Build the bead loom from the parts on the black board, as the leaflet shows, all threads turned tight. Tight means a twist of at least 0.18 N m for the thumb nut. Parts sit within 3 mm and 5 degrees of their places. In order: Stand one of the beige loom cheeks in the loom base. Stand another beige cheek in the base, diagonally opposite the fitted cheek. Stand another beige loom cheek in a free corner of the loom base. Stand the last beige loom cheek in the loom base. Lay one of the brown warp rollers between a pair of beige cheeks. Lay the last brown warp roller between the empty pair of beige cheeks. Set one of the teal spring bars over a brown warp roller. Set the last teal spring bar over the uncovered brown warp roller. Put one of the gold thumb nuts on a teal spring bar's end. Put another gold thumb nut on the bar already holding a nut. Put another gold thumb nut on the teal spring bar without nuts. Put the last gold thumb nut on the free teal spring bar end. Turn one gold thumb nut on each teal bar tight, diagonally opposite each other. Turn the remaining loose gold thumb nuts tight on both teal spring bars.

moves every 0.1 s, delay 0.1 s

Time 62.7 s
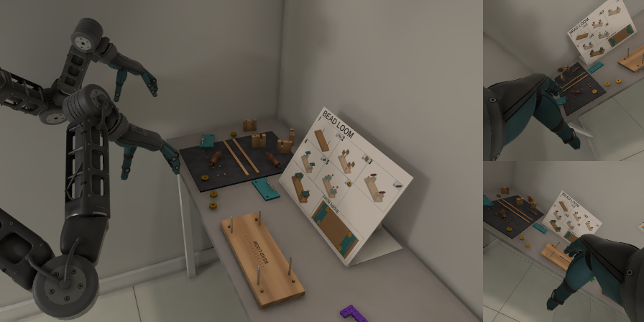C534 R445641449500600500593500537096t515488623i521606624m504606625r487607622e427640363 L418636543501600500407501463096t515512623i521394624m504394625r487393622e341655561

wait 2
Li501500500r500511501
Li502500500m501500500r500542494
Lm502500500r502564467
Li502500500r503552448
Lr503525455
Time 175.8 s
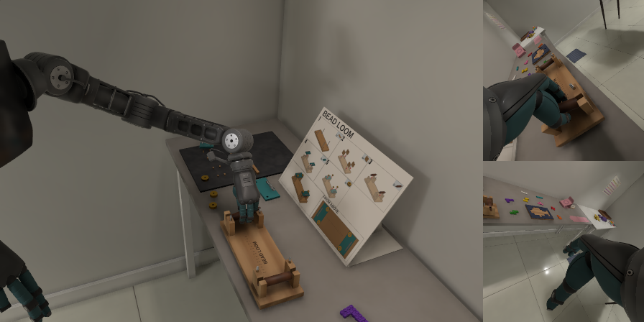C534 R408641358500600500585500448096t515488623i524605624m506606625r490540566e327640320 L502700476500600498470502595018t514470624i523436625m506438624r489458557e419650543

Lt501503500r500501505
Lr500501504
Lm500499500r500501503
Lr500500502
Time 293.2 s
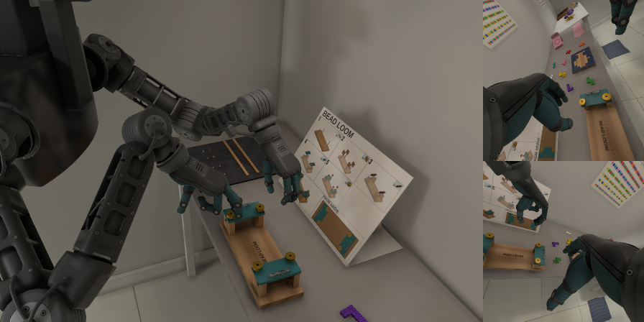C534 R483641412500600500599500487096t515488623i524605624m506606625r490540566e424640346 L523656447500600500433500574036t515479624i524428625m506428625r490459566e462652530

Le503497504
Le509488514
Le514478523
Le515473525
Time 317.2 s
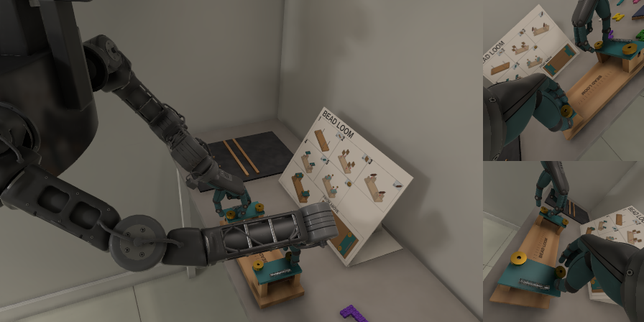C534 R532691430500600500488500599036t515522624i524572625m506572625r490540565e453636383 L494690468500600500401500488036t515478624i523427626m506428625r490460566e440667549

R500500500 Lt500495500m500505500
R499501499t500504500i500495500m500495500 Li500506500
Rt500503500i500495500m500495500 L500501500t500496500i500506500m501505500
Rt500503500i500495500m500495500 Lt500496500i500506500m501505500
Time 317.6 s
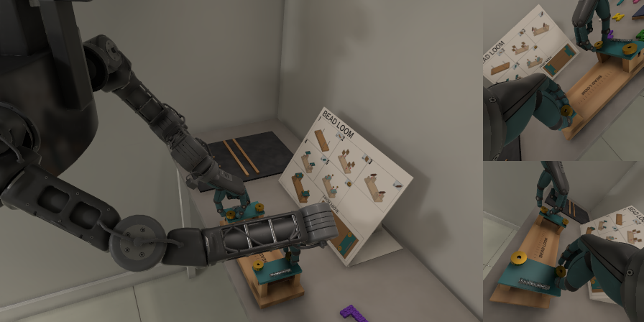C534 R531692429500600500488500599025t515526624i524567625m506566625r490540565e453636383 L494690468500600500401500488025t515474624i524435626m506433625r490460566e439667549

Rt500503500i500495500m500495500 Li500506500m500505500
Rt500504500m500495500 Lt500501500i500502499m500505500
Rt500499500i499498500m500499500 Li500501499m500502500
R500500500500501500500t500505499i499496499m500498499 L500500500500501500500t500493499i499505499m500502499r500500499
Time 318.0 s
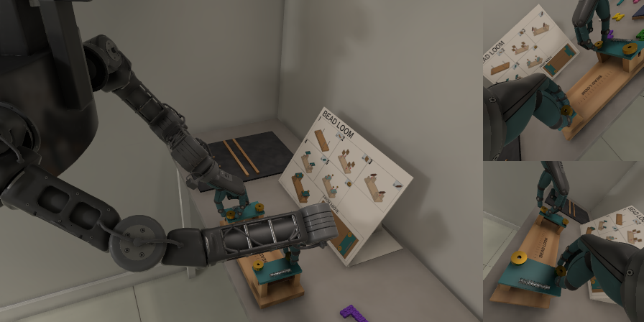C534 R532692429500600500488500599021t515527625i524564626m507562626r490540565e453636383 L494690468500600500401500488022t515474625i524437626m507438626r490460566e439667549

R500500500500509500500t501511497i499494498m500496497r500500497 L499500500500509500500t500487497i499508498m500503498r500500497e503494510
R500500499500520500500t501515496i499492497m499494497 L499500500500519500500
R499501500500533499500r500500497 L500500500500533500500i499508498m500505498r500500497
R499501500500543499500i498492498m499493498r500500497 L500501499500543501500t501487497i499509498r500500497
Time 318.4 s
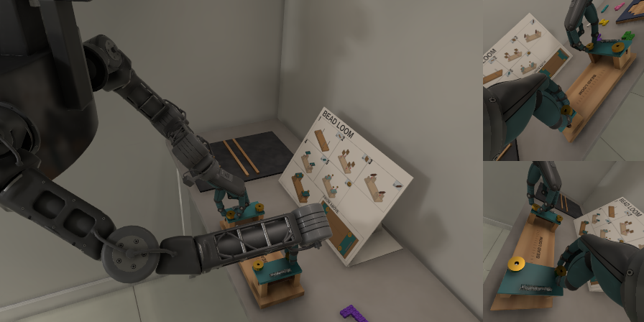C534 R532692429500600499515501599019t514529624i524563625m506562625r490541563e448641376 L494690468500600500401500514019t515472624i524438626m507438625r490460563e440663556

R499500500501547500500m500493498 L500501500500548501500t501486497m499506498
R499500501501548500500t503514497r500500497e475519481 L500500500499549501500t501484496i498510497r500500497e509470535
R499501501501548500500r500501497e477523494 L499501500499548501500m499506498r500499497
R499501501501548500500 L499501501499548501500
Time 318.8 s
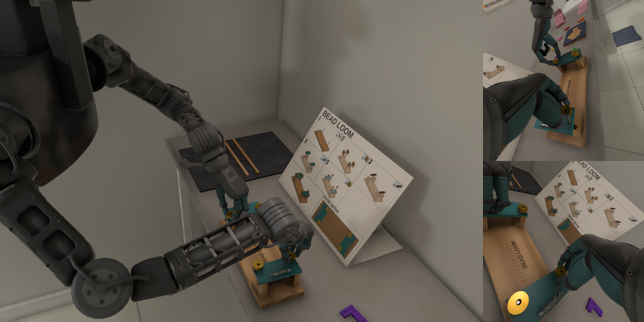C534 R531692429500600499568501574018t513528624i524562626m506562625r490541560e440647368 L494690468500600501426500568018t515472625i524438626m506438625r490460560e443655568

R499501501501548500500 L500501501499549501500r500499497
R499501501500549500500t504514496r500501498 L500501501499549501500
R499501501500550500500 L500501501500550501500
R499500501500551500500 L500501501500550501500r500499499
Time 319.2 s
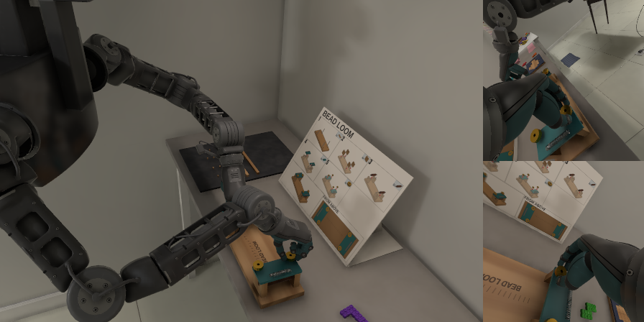C534 R531692429500600500599500514018t514529624i524563626m506562625r490542557e434655371 L493690468500600500486500599018t515471625i524438626m506438625r490459557e449645572

R499500501500551501500e510506537 L500500501499550501500
R499501501500550501500 L500500501499550501500
R499500501500543500500 L501500500500544500500
R499500501499534500500 L501500500500534500500
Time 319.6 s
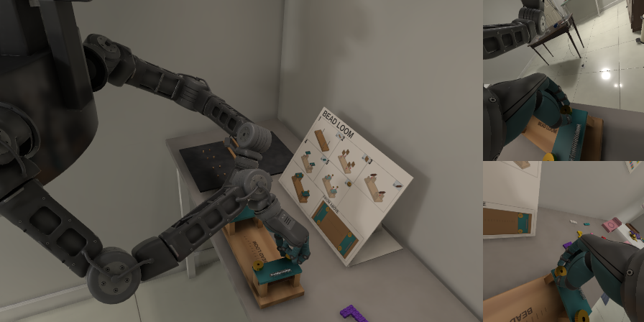C534 R531692429501600501580500440018t514529624i524563626m506562625r490542556e438658389 L493690468500600500560500580018t515471625i524438626m506438625r490458556e461643559

R500500501499520501500e510494519 L500500500500520500500
R500500502500509501500
R500500501500502501500 L501500500501502500500
hold
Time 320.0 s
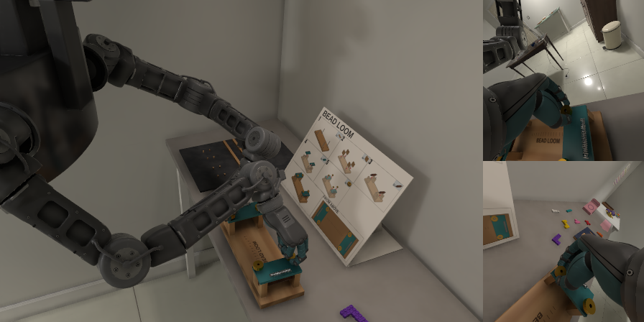C534 R531692429501600500568500427018t514529624i524563626m506562625r490542556e440657394 L493690468500600499573500568018t515471625i524438626m506438625r490458556e463642555

hold
Rt503512497r500501499 Lt501487496i498510497r500499500
Rt501506499i500497499m500497499 Lt500494499i499504499m500503499
Rt500499500i500501500m500501500r500499500 Lt500501500i500499500m500499500r500501500
Rt500497500i500503500m500503500r500499501 Lt500503500i500497500m500497500r500501500
Rt500495500i499504500m500504500 Lt500504500i500496500m500495500
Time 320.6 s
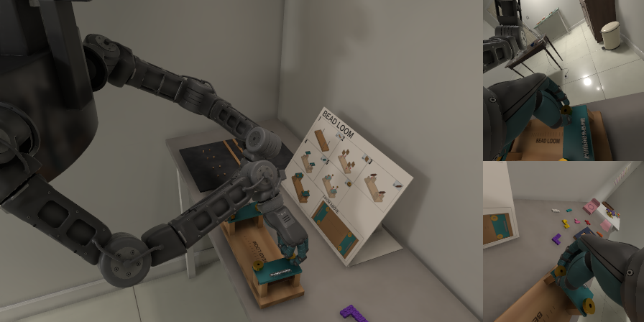C534 R531692429500600500568500427021t514528624i524564626m506563626r490542556e440657394 L493690468500600500573500568021t516473625i524436627m506437626r490458556e463642554

Rt501492500i500509500m500510500r500499503 Lt500509500i500489499m500491500r500501503
Rt501495500i500507500r500499505 Lt500505500r500501505
Rt501498500m500506500r500498506 Li500495499r500500507
Rm500501499r500499506 Lr500501506
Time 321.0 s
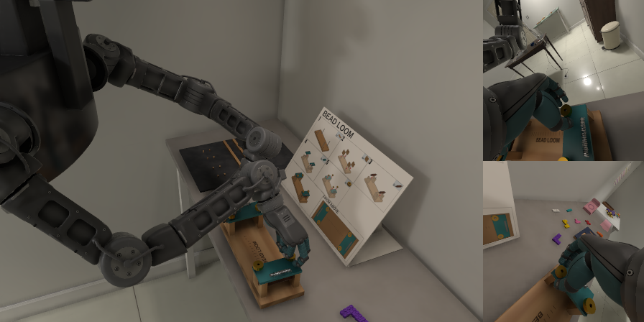C534 R531692429500600500568500427037t515521624i524572626m506573626r490541561e440657394 L494690468500600500573500568037t515479625i524426626m506428626r490459561e463642554

Ri500500499r500500505 Lt500499500i500502500r500501505
Rm500499500r500500503
R500500500500496500500 L499500500500495500500
R500500500500489500500 L499500500500489500500
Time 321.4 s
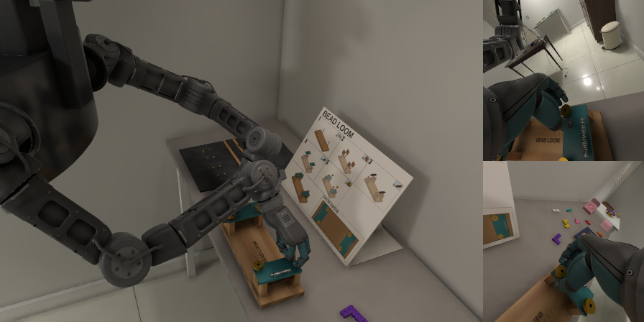C534 R531692429500600500570500428036t515521624i524572625m506572625r490540566e440657394 L494690468500600500572500570036t515478625i524428626m506427626r490460566e463642555

R500501500500476500500 L500501500500476500500
R500501500500461500500 L500501500500461500500
R500500500500452500500e487498457 L500501501500452499500
R499500500500449500500 L499500501500450499500
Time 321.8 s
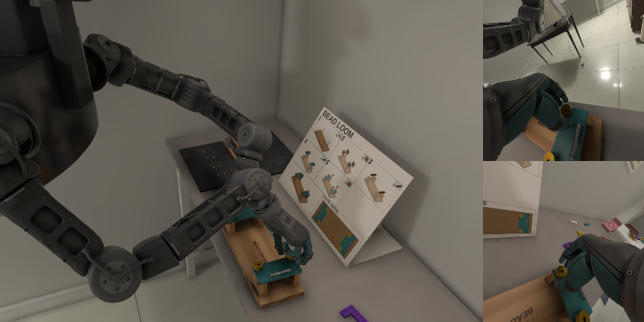C534 R531692429500600500592500461036t515521624i524572625m506572625r490540566e437658386 L494690468500600501539499592036t515478625i524428626m506427626r490460566e459643561

R500499500500450500500 L500500500500450500500
R501499500500451500500 L500500500499451500500
R502499500501451500500 L500500500499451499500
R501500500501451500500 L500500500500451499500
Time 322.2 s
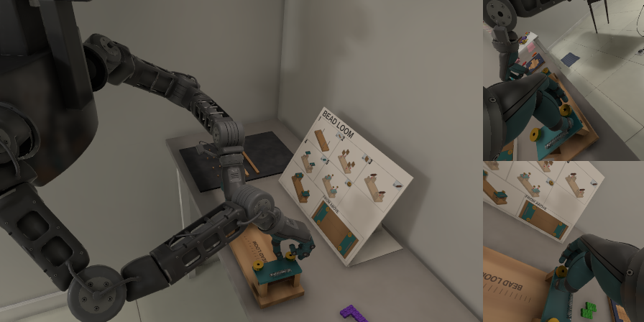C534 R531692429500600499592501539036t515521624i524572625m506572625r490540566e435653369 L493690468500600500461500592036t515478625i524428626m506427626r490460566e448646573

R501499499501452500500 L500500499500451500500
R502499499500452500500 L501499499500452500500
R502499499500451500500 L501499500501451499500
R502499501500450500500 L501500501501450499500
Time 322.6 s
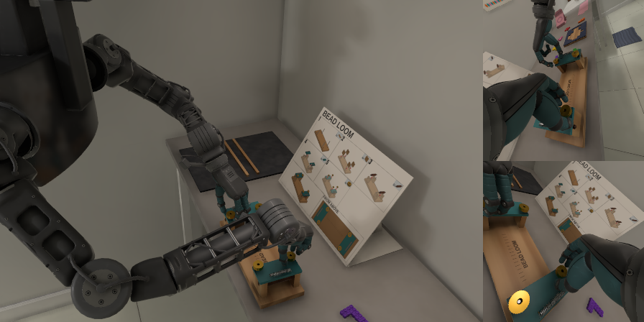C534 R531692429500600499553501585036t515521624i524572625m506572625r490540566e439647368 L494690468500600499416500554036t515478625i524428626m506427626r490460566e444653569

R501499501501454500500 L500500501501453499500
R501499501501463500500 L500501501501463500500
R500499500500475500500 L500501500501475500500
R500499500499486500500 L500501500501486500500
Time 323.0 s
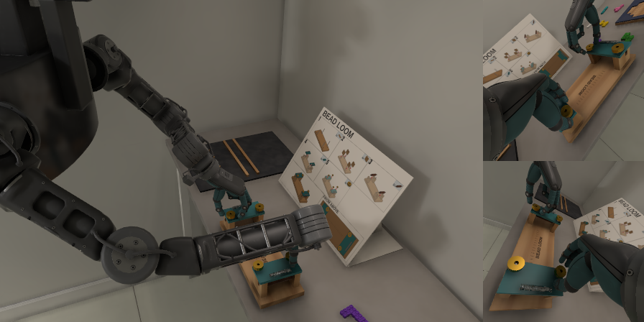C534 R532692429500600501497499600036t515521624i524572625m506572625r490540566e450639380 L494690468500600499400500497036t515478625i524428626m506427626r490460566e441664554

R500500500499494500500 L499500500501494500500
R500501500
hold
R500501500500500500500
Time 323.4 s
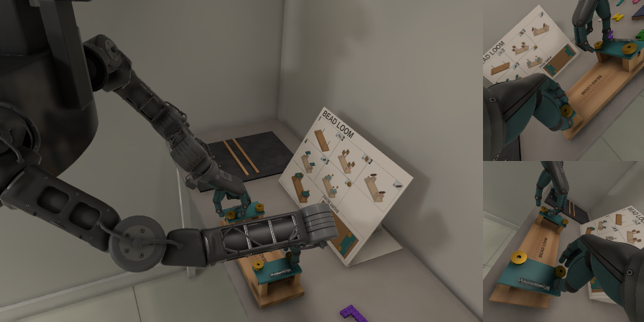C534 R532692429500600500488500599036t515521624i524572625m506572625r490540566e453636383 L493690468500600500401500488036t515478625i524428626m506427626r490460566e441666550

hold
hold
R500499500t500505500i500496500m500495500 L501500500500499500500t500494500i500506500m501506500
hold
Rm500495500 L501500499i500506500m500506500
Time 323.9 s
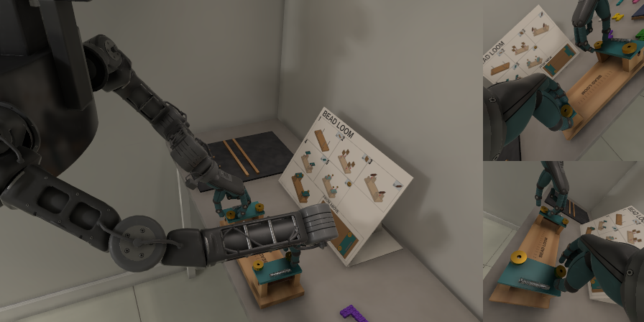C534 R532692429500600500488500599031t515524624i524571625m506570626r490540566e453636383 L494690468500600500401500488030t515476625i524431626m506430626r490460566e441666550

Rt500504500i500496501m500494500 Lt499495500i500506500m500506500
Rt500504500m500495500 L500500500t500500499i500506500m500506500
R500500500t500504500i500496500m500494500 Li500506500m500506500
Rt500499500i500493500m500494500 Lm500501500
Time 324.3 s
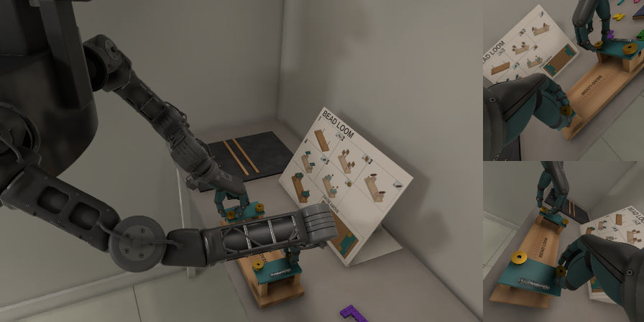C534 R532692429500600500488500599022t515528624i524566626m506563626r490540566e453636383 L494690468500600500401500488022t515474625i524438626m507437626r490460566e441666550

R499500501500502500500m500499500 L500500500500502501500t500492499i499502499m500502499
R499500500500510500500t500503499i500499499m500498499 L499500500500510501500t501485497i499504498m500504497r500500497
R499501499500520500500t501511498i499499499m500497498r500500499 L499501500500521500500
R499501499500534500500t501514497i499498499m500495498r500500497 L500501500500534500500t501488497i499505498e504482534
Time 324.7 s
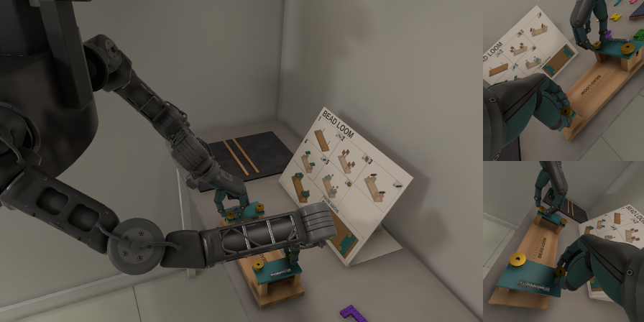C534 R532692430500600500494500600021t515526625i524563626m506561626r490540566e452637382 L494690468500600500400500493020t515473624i524438626m507438626r490460565e441665551

R499501500500544500500t502514497i499495499m500493497 L500500500500544501500i499506498m499505498r500500497
R499501501501548500500i499494498m500492497r500500497 L500500500499548501500t500487497m499506498
R499501501501548500500t503515496m499491496r500500497 L500501500499548501500t500485496i499508498m499507498r500500497
R499501501501547500500i499494498e478522495 L500501500499547500500m500506498r500499497
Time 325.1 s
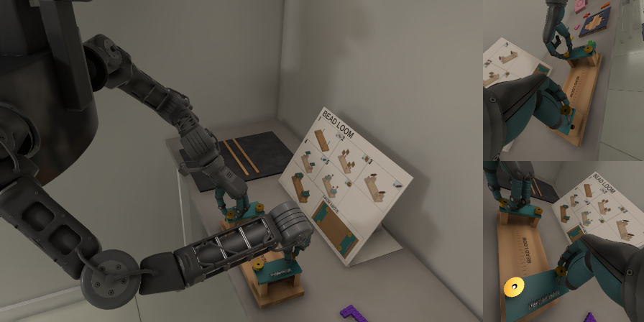C534 R532692429500600500556500583019t514528624i524563625m507562626r490540562e439647368 L494690468500600501417499556019t516472624i524438625m506438625r490460561e444654568

R499501501500547500500r500500497 L500501500499547501500
R499500502500548500500m500492497r500501497 L500501501499548501500i498507498r500499497
R499500502500548499500 L500501501499548501500
R499500502500549499500 L500501501500548501500
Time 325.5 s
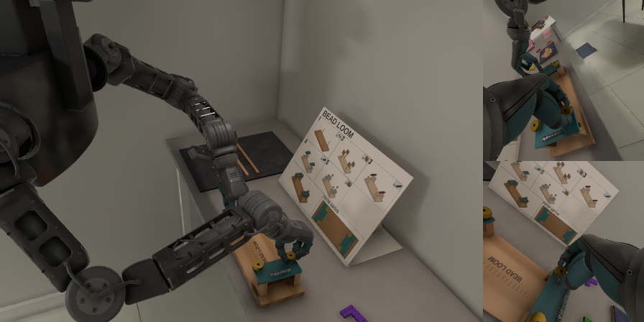C534 R531692429499600500593501538018t514529624i524563625m506561625r490540559e435653370 L494690468500600501462499593018t515472624i524438626m506438625r490459558e448646572

R499500502500550500500r500501498 L500501500500549501500r500499499
R499500502500550500500e510506536 L500500500500550501500
R499500502500550500500 L500500500500551501500
R500500502499543500500t504514496r500501499 L501500500500544501500
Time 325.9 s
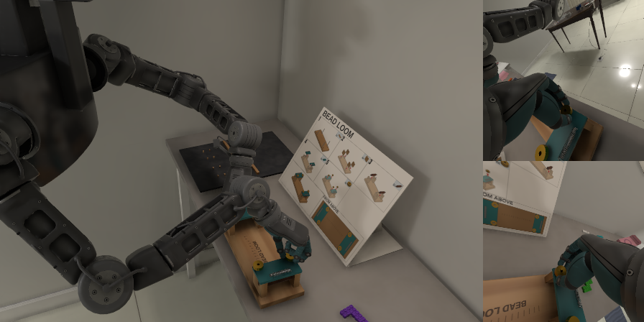C534 R531692429500600501595500469018t514529624i524563625m506562626r490542557e435658382 L493690468500600500530500595018t516471624i524438626m506438625r490458556e457642566

R500500502499533500500 L501500500500534501500t499486496r500499500
R500499502499520500500 L500500500500520500500
L500500500500509500500
hold
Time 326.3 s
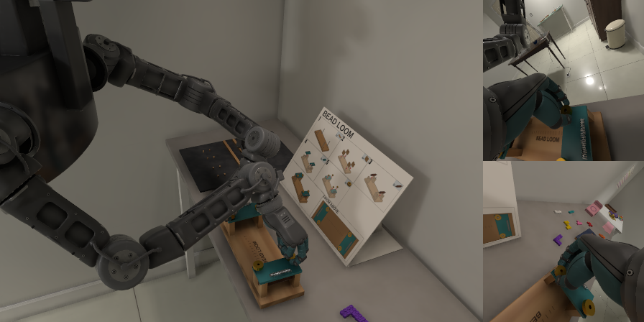C534 R531692429501600500569500428018t515529624i524564625m506562626r490543556e439658394 L493690468500600499572500570018t516471624i524437626m506438625r490457556e463641555

hold
Rt502509498i499496499m500494498 Lt499491498i499506498m500504498
Rt500502500i500499500m500499500 Lt500498500i500501500m500501500
Rt500498500i500502500m500501500 Lt500502500i500498500m500498500
Rt500497500i500504500m500504500 L501500500t500503500i500496500m500496500
R500500501t501494500i500507500m500509500r500500501 Lt500506500i500491500m500492500r500501501
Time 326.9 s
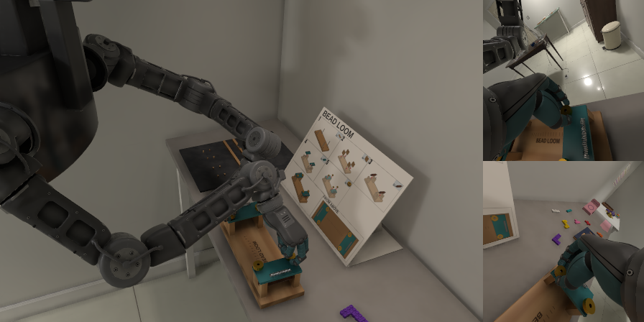C534 R531692429501600500568499427021t515528625i524565626m506563626r490543556e440658395 L493690468500600500573500568021t516473625i524437626m506437626r490457556e464641555

Rt500493500i500507500m500511499r500499505 Lt499507500i500490500m500491500r500502505
Rt500496500i500504500m500508499r500497506 Lt500504500i500494500m500494500r500501505
Rm500502499r500497507 Lr500501505
Rr500499505 Lr500501505
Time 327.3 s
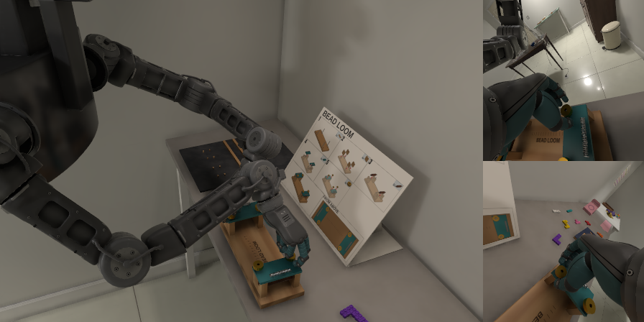C534 R531692429500600500569500427036t515521624i524572626m506574625r490541561e440658395 L494690468500600500573500568037t515479624i524427626m506428625r490458561e464641555

Rr500500504 Li500501500r500501504
R500500500500499500500e501498496 L500500500500498500500r500501503
R500500500500493500500 L500500500500493500500
R501500499500484500500 L500500500500483500500r500500501
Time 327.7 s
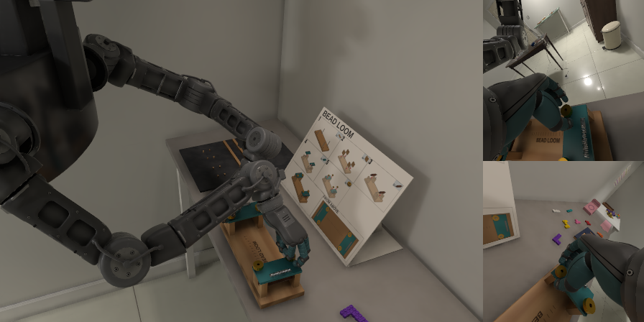C534 R531692429500600500570500428036t515521624i524572626m506573625r490540565e440657393 L494690468500600500572500570036t515479624i524428626m506428625r490460565e463642556

R500501500500468501500 L499501501501468500500
R500501500500456501500 L499501501501456500500
R499501500500450500500e488496457 L500500500500450499500
R500500500500449500500 L500500500500450499500
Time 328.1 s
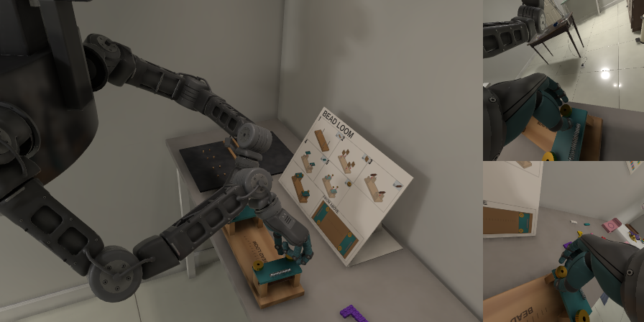C534 R531692429499600499595500469036t515521624i524572626m506573625r490540566e435657380 L494690468500600501530499595036t515479624i524428626m506428625r490460566e456643567

R501499500501450500500 L500500500499451499500
R501499501501451500500 L500500500499451500500e476516511
R501499500501451500500 L500500500500451500500
R501499499501451500500 L499500500500451500500
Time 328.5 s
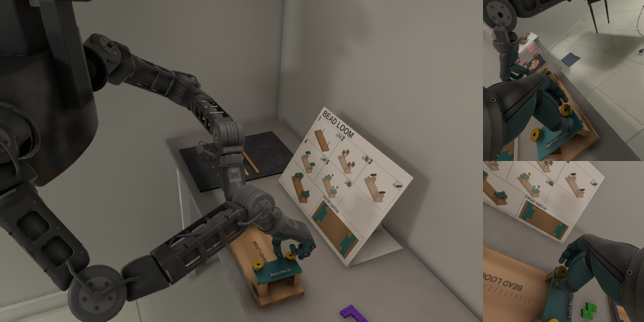C534 R531692430500600499592501539036t515521624i524572626m506573625r490540566e435651368 L494690468500600500461500592036t515479624i524428626m506428625r490460566e446648572

R502499499501452500500 L501499500500452499500
R502499500501452500500 L501500500501451499500
R501499500500451500500 L501500500501450499500
R501499500500451500500 L500500500501451499500
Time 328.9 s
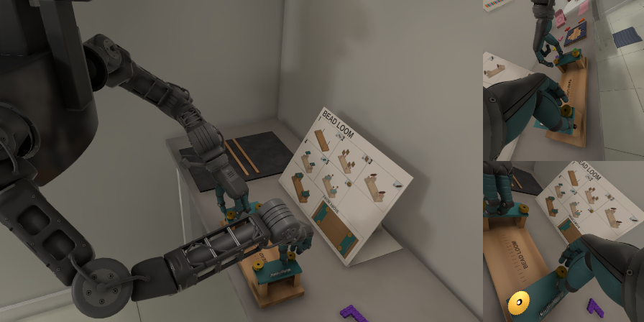C534 R531692429500600500553501585036t515521624i524572626m506573625r490540566e441646369 L494690468500600500415500553036t515479624i524428626m506428625r490460566e443656567

R501499501500458500500 L500500501501458500500
R501499501501468500500 L500500501501468500500
R501500500500481500500 L500501500501481500500
R500500500499491500500 L500501500501491500500
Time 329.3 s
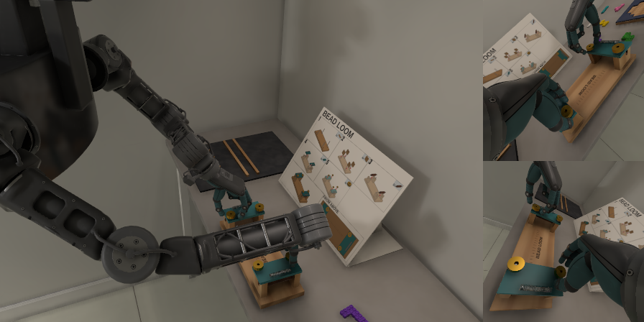C534 R532692429500600501493499600036t515521624i524572626m506573625r490540566e453637383 L494690469500600499400500493036t515479624i524428626m506428625r490460566e440666550

R500500500499496500500 L499501500
L500500500501499500500
hold
L500500500
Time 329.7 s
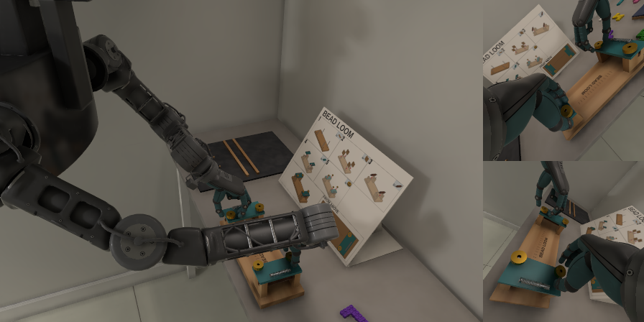C534 R532692429500600500487500599036t515521624i524572626m506573625r490540566e454636384 L494690469500600500401500488036t515479624i524428626m506428625r490460566e440667549

hold
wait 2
L499501500
hold
hold
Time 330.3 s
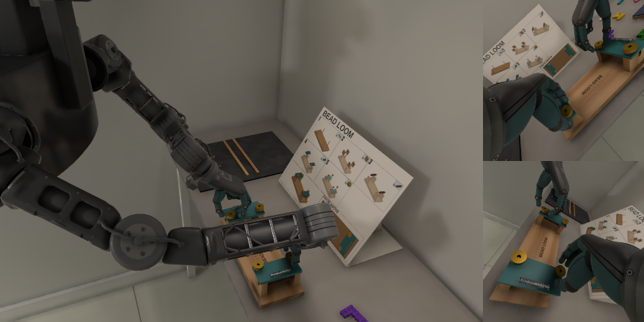C534 R532692429500600500488500599036t515521624i524572626m506573625r490540566e454636384 L493690469500600500401500488036t515479624i524428626m506428625r490460566e440667549

hold
R499500501t500505500i500494500m500495500 L500499499t500495500i500507500m500505500
hold
Rt500505500i500494500 Lt499495500i500507499m500505500
Rt500505500i500494500m500495500 Lt499496500i500507499m500505500
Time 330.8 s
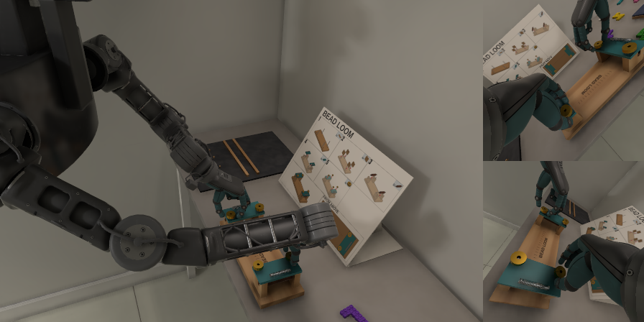C534 R532692430500600500488500599029t515525624i524568626m506569625r490540566e453636384 L493690468500600500401500488029t516476624i524433626m506431625r490460566e440667549

Rt500505500i500494500m500495500 Lt500496500i500507500m500505500
Rt500499500i500494500 Lt500496500i499500500m500505500
Ri500499499m500495500 Lt500501500m500505500
R500501500500502500500m500495500 L499500500500502500500t500496499i499505499m500502499
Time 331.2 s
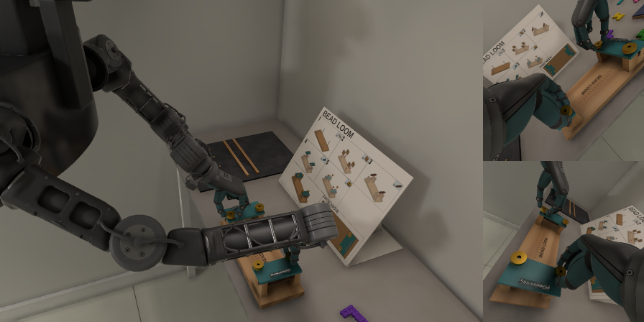C534 R532692430500600500488500599022t515527625i524563626m506564625r490540566e453636384 L493690468500600500401500488021t515473625i524437626m506436626r490460566e440667549

R500501499500511500500m500495500 L500500500500510501500t501491498i499509498m500503498r500500498
R499500499500521500500t500502500i499499500m501500500 L499501500499521501500t501488497i499510498m500504497r500500497
R498501499500534500500t501508499i499496500m500498499 L499501500499534500500i499508498m500504498
R499501500500544499500t501513497i499494498m500495497r500500497 L499501499500544500500r500500497e505476540
